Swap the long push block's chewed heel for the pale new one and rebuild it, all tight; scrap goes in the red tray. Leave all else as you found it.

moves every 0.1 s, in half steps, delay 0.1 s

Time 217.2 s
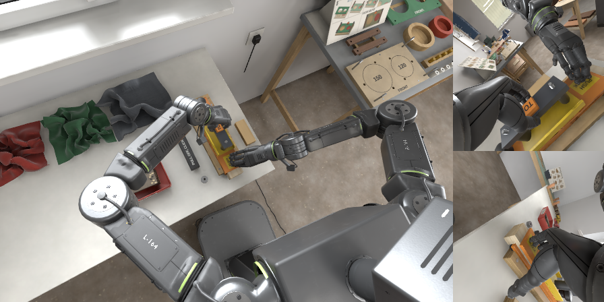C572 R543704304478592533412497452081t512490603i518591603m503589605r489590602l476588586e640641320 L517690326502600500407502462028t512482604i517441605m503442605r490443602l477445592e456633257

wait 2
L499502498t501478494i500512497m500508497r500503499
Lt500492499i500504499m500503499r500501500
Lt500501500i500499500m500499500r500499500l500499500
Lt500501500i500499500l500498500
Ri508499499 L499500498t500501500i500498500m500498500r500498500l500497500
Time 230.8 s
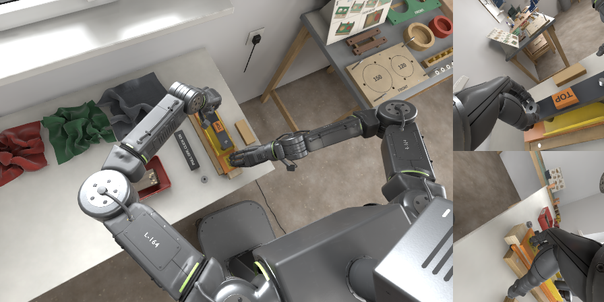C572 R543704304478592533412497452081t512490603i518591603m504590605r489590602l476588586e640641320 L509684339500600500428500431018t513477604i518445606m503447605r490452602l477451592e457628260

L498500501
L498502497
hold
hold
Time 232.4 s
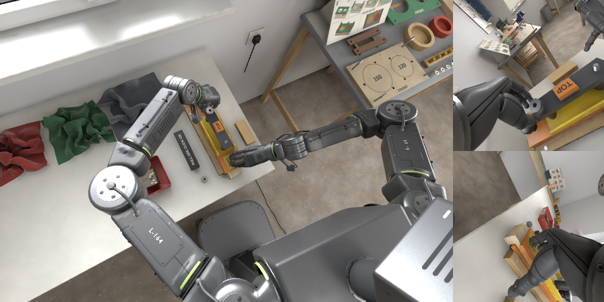C572 R543704304479592533412497452081t512490603i518591603m504590605r489590602l476588586e640641320 L507685342500600499415499447021t513478605i518444606m503446605r490451602l477450592e460631263

L519498423e461492456
L546500413e466488463
Rm499499501 L556502447i501509499
Ri507497500 L548504493i500503499m501509497
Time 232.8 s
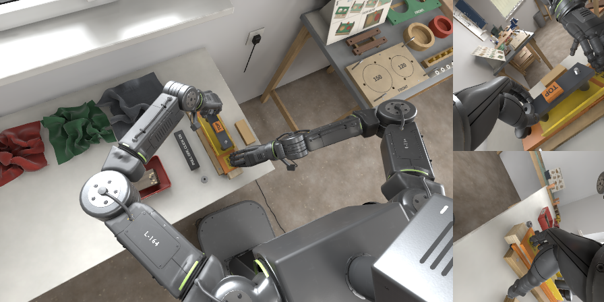C572 R543704304478592533412496452081t512490603i519593603m504590605r489590602l476588586e640641320 L511685335499600501412500452023t513478605i518443606m503441607r487442604l477449592e457631259

L509502554m500503499r502510497
Ri507497500 L472500592i500499500
L443502585t500499500i500498500m500499500r500496500l500495500
Ri508499500 L431500552i500499500r500493501l500493500
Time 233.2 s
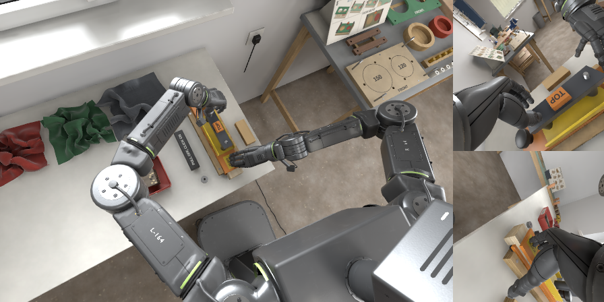C572 R543704304479592533412497452081t512490603i517590604m503589605r489590602l476588586e640641320 L512685340500600499412499452024t523482605i518445606m503446605r490452602l477449592e461631264

Ri508499500 L451500494t488491499
Ri508499500 L485500438r500497500e452492445
Ri507499500 L527498403i500501500e445488438
Ri507498500m501500500 L558498402e458488451
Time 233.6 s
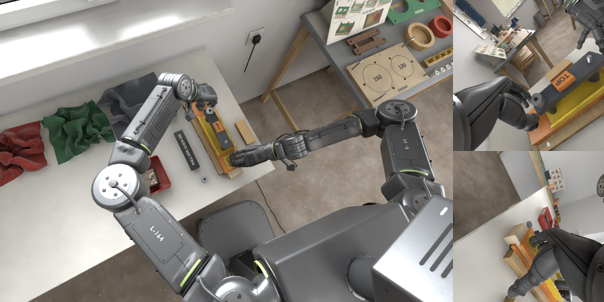C572 R543704304478592533413496452081t512490603i519592603m503589605r489590602l476588586e640641320 L506685341500600500412500452022t512477604i517439606m503445605r490445602l477443592e461632263

L564500441i501510498m500501500e488496486
L549500494t501500500i500505499m501509498e518498524
Ri506497500 L509500557i500501500m500503500r501505499
L472502595m500501500
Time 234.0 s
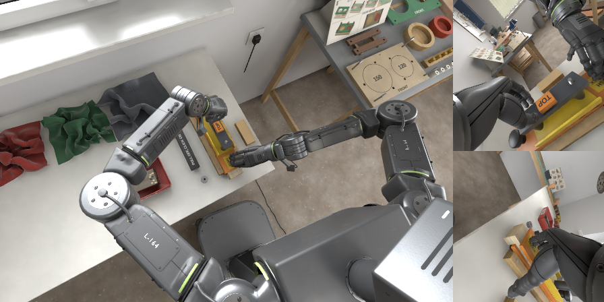C572 R543704304479592533412497452081t512490603i518590604m504590605r489590602l476588586e640641320 L514685333499600500412500452018t512476604i518446605m503445605r489444602l477443592e457631259

Ri507499500 L443502588
Ri507499500 L431500552t494498500
Ri508499500 L451500494t488493500m500499500
Ri508500499 L485500438t494494499
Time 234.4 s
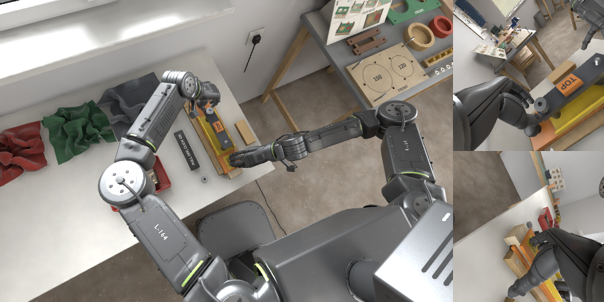C572 R543704304478592533412497452081t512490603i517590604m504590605r489590602l476588586e640641320 L507685345500600499412500452021t515479605i518445605m503446605r490445602l477443592e464632266

Rm499500500 L528498405503500501500t498498499e444490436
L558498402e458490451
Ri506498500 L564500441t500501500i501510498e488494486
Rm500499500 L549500494m501508498r500501500e518496524
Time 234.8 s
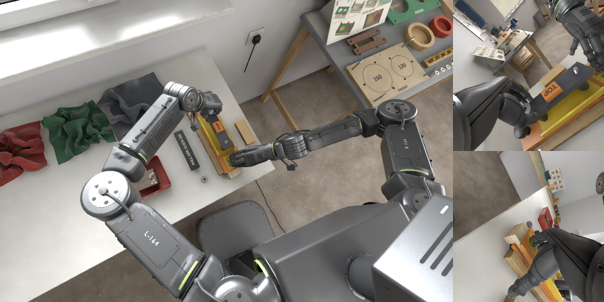C572 R543704304478592533413496452081t512490603i519592603m503590605r489590602l476588586e640641320 L511685334499600501412500452021t512476604i518444606m503441606r489440603l477443592e457631259

L509500557i500501500r501505499
L472502595m500501500r500501500
Ri507499500 L442502586
Ri507499500 L431500552t494498500
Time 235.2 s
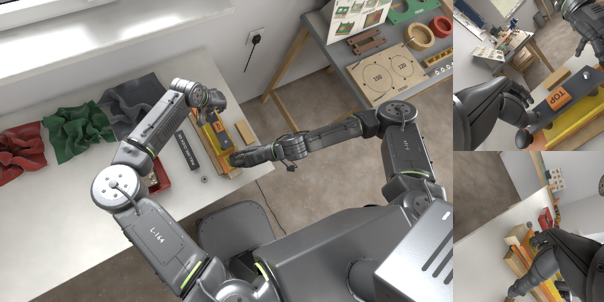C572 R543704304479592533412497452081t512490603i517591603m503589605r489590602l476588586e640641320 L512686340500600499412499452022t524480605i518446605m503445605r489445602l477443592e461631264

Ri508499500 L449500495t488492500
L485500438t494494499
Ri507499500 L527498403t498498499e445492438
L558498402t499500500e458490451
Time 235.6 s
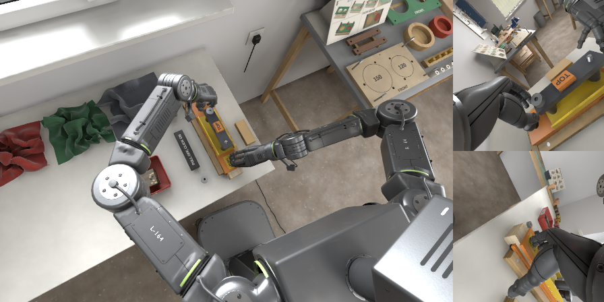C572 R543704304478592532413496452081t512490603i519592603m503589605r489590602l476588586e640641320 L506686341500600500412500452021t512476605i517440606m503445605r489445602l477443592e461632263

Ri506498500 L564500441i501510498e489490490
Rm501500500 L549500494m502508498
Ri506498500 L509500557t501500500i500501500r501505498
Ri507499500 L472502595r500501499
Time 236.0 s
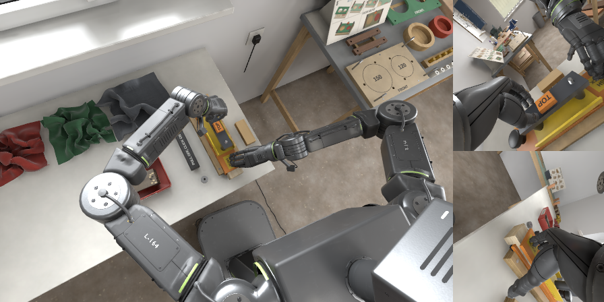C572 R543704304479592533412497452081t512490603i517591603m503590605r489590602l476588586e640641320 L514685333499600501412500452018t512477605i517446605m503445605r489444603l477443592e457631259

L442502586i500499501m500499500
L431500552t494498499i500499500m500499500
Ri508499500 L449500495t488493499
L485502438t493494499e455492453
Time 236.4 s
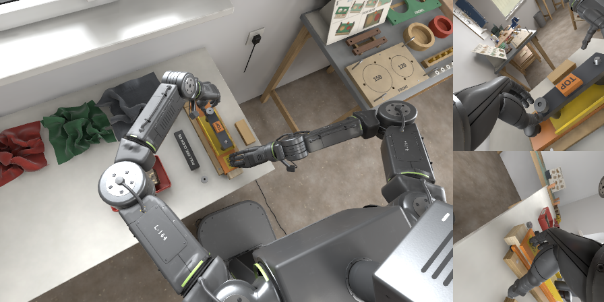C572 R543704304479592533412497452081t512490603i517591604m504590605r489590602l476588586e640641320 L507686345500600500412500452021t515479605i518445605m504445605r489445602l477443592e464633266

Ri507499500 L527498403t498498500
L558498402t499500500
Ri506498500m499500500 L563500442i501510499
L547500495m501509498
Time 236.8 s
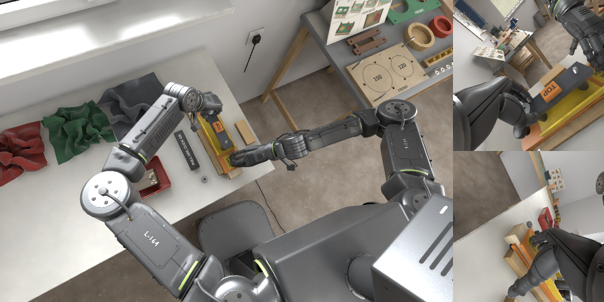C572 R543704304478592533413496452081t512490603i519592603m504590605r489590602l476588586e640641320 L511686334499600501412500452022t512476604i517443606m503441606r488440603l477443592e457631259

L509500557i500501500m500503499r502505499
Ri507498500 L472500595r501501500
Ri507499500 L446500588
Ri507499500m501500500 L438498555
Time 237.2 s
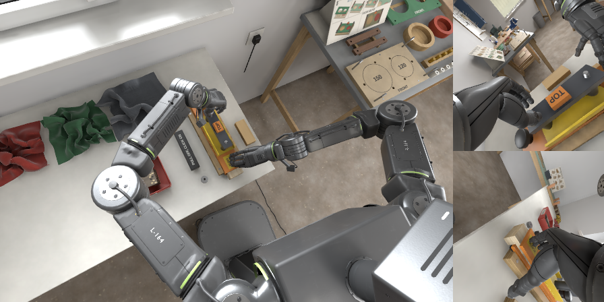C572 R543704304479592533412497452081t512490603i517591603m503590605r489590602l476588586e640641320 L512686340500600499412499452022t524480605i517445605m504446605r490445602l477443592e461632263

Ri508499500 L460500500t488492500e489494490
L496502443t493493499
Ri507499500 L532498407t498498500
L554498400
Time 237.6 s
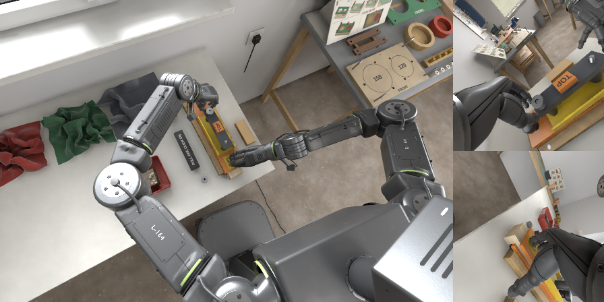C572 R543704304478592532413496452081t512490603i518592603m504590605r489590602l476588586e640641320 L507686341500600500412500452019t512476605i517443606m504446605r490445602l477443592e462632264

L554500440i501505499
L540500495r500501500
L504500557m500501500
Ri507499500 L469500595
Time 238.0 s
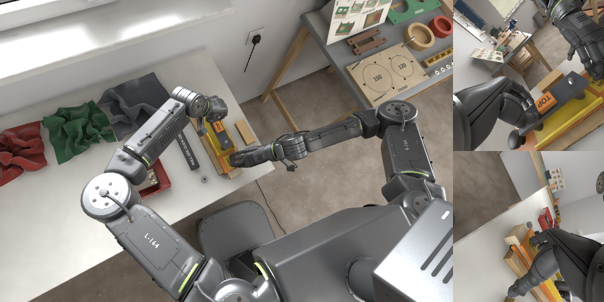C572 R543704304479592533412497452081t512490603i518591603m504590605r489590602l476588586e640641320 L514686333500600500412500452018t512476605i518445605m504445605r490444602l477443592e457632259

L443500585
Ri507499500 L434500553e523500523
Ri508499500 L457500500t486495499
L495502446t491493498
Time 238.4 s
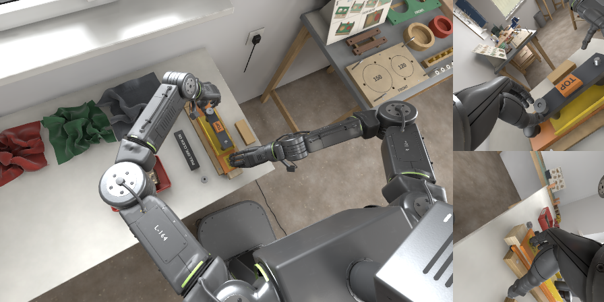C572 R543704304479592533412497452081t512490603i517590604m504590605r489590602l476588586e640641320 L507686345500600500412500452021t516479605i518445605m503445605r490445602l477443592e464633266

L533498409t497498499
Ri507499500 L555498402t499500500
Ri506498500 L554498440i500505499
Ri506498500 L540500495e514498517
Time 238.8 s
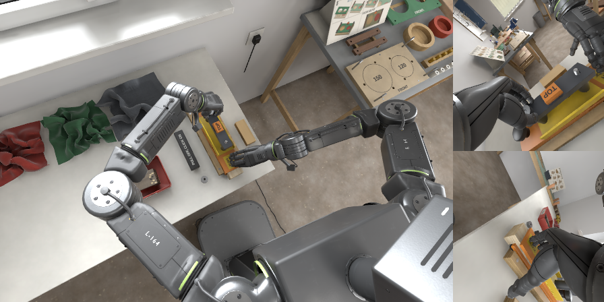C572 R543704304478592533412497452081t512490603i518592603m504590605r489590602l476588586e640641320 L512686334499600501412500452020t512476604i518445605m503443606r489442603l477443592e458632260

L504500557e540502546
Ri507499500 L473500594e556502564
L466500582e548504552
L472498552e531502532
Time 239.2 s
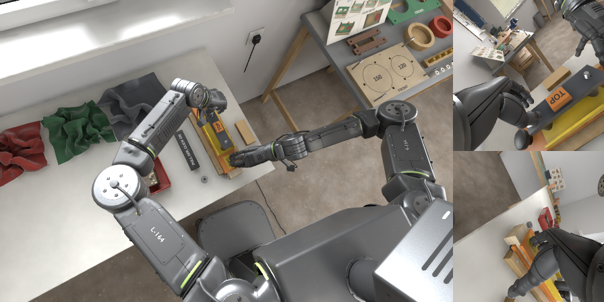C572 R543704304479592533412497452081t512490603i517591603m504590605r489590602l476588586e640641320 L513686340500600499412499452021t524479604i518446605m503445605r490445602l477443592e461632264

Lt487495500e517502518
Ri508500499 Lt487487499
Ri508501499 Lt490486497
Lt492491498
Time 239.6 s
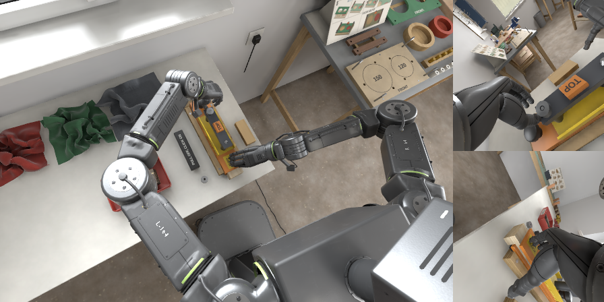C572 R543704304478592533412497452081t512490603i518591603m504590605r489590602l476588586e640641320 L510686346500600500412500452020t514478605i518446605m503445605r490445602l477443592e465632267

Ri507499500 Lt497497499
Lt503503501
Rm500499500 L498500497
Ri507499500 L497500495t503503501
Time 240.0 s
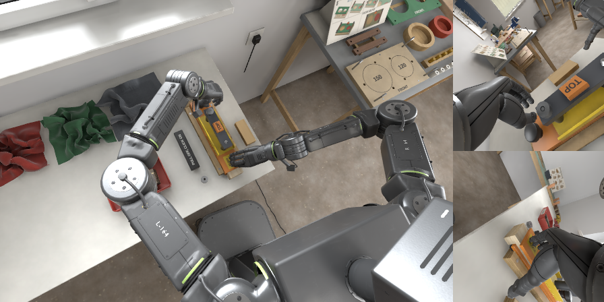C572 R543704304478592533412497452081t512490603i518592603m504590605r489590602l476588586e640641320 L510686346500600500412500452016t511474604i518446605m503445605r490445602l477443592e465632267

hold
hold
hold
hold
hold
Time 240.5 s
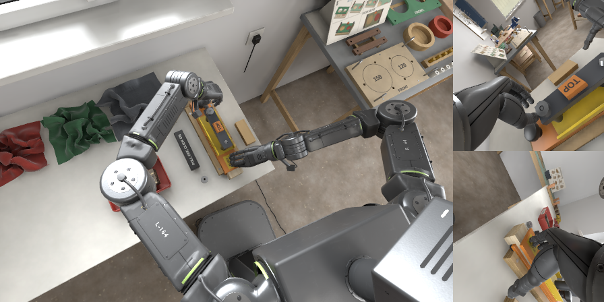C572 R543704304478592533412497452081t512490603i518592603m504590605r489590602l476588586e640641320 L510686345500600500412500452018t512476604i518446605m503445605r490445602l477443592e464632267

Ri507498500
Ri507498500 L488498500
Ri507498500 L469498504
Ri507498500 L465498490
Ri507498500 L482500454
Ri507498500 L512500420
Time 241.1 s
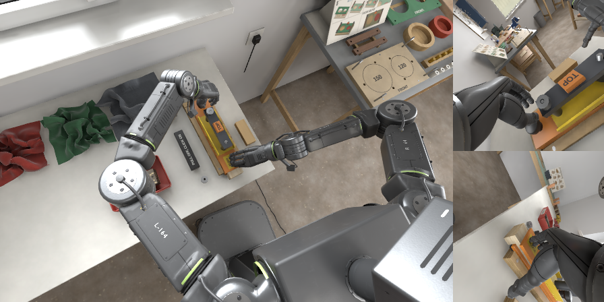C572 R543704304478592533412497452081t512490603i518591603m504590605r489590602l476588586e640641320 L506686345500600500412500452018t513476604i518446605m503445605r490445602l477443592e464632266

Ri507498500 L544500399
L557500412
L552500459e496492498
L527500518
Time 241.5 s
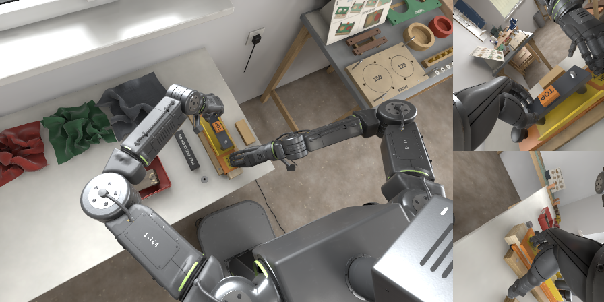C572 R543704304478592533412497452081t512490603i518592603m503590605r489590602l476588586e640641320 L512686333499600501412500452019t513476604i518445605m503444606r489442603l477443592e457632259

Ri507498500 L490500576
Ri507499500 L468502593
Ri507499500 L470502570
L477500541t492499500
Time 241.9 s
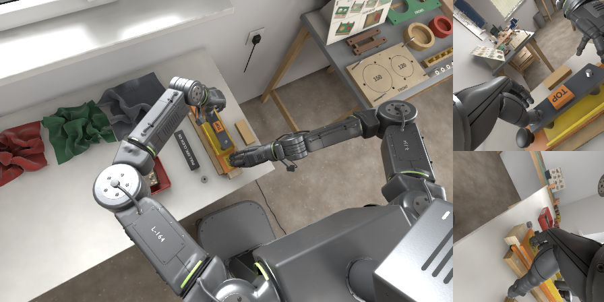C572 R543704304479592533412497452081t512490603i517591603m504589605r489590602l476588586e640641320 L512686341500600499412499452021t527479604i518446605m503445605r490445602l477443592e462632264

Ri508499500 Lt481496500
Lt476493500
Lt475488499
Ri509500499 Lt484485497
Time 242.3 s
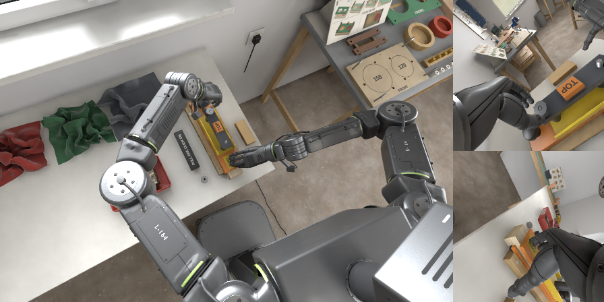C572 R543704304479592533412497452081t512490603i517590604m504589605r489590602l476588586e640641320 L509686345500600500412500452024t514482605i518446605m503445605r490445602l477443592e464633267

Lt499496499
Ri507498500 Lt505501500
Ri507498500 L491498497t506503501
Ri507498500 L472500501
